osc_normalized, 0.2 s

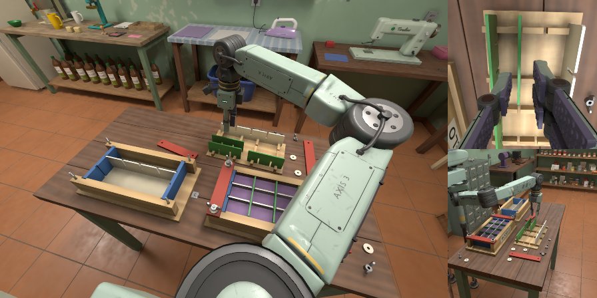R 722 141 133, 0 0 -100, 100 -2 0, 22. Base. Camera 232 21 547, 65 18 -74, 27 -96 0

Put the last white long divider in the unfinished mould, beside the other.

[0.199, -0.221, -0.022, 0.006, 0.007, -0.013, 0.63, 0.000, 0.000, 0.000]
